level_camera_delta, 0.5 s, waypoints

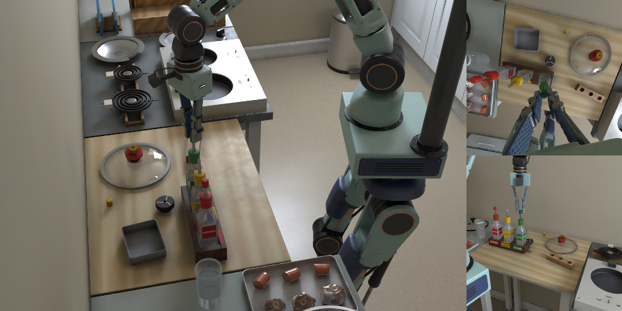R -100 865 1136, 0 100 -1, -64 1 77, 15. Base. Camera 1972, 0 64 77, 100 0 0

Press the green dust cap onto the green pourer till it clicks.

R500511500500500500485
